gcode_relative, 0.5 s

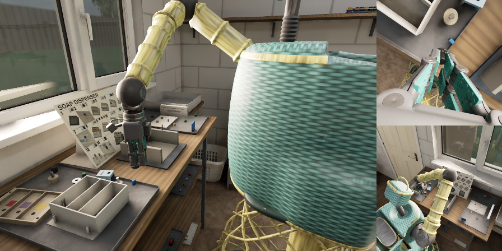R 419 280 1022, 0 0 -100, 50 -87 0, 10. Base. Camera -57 735 1397, 48 -79 -37, -85 -52 -1

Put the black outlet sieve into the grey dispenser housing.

G91 G1 X91.3 Y-99.7 Z25.0 A0.2 B0.0 C-8.2 S0.0
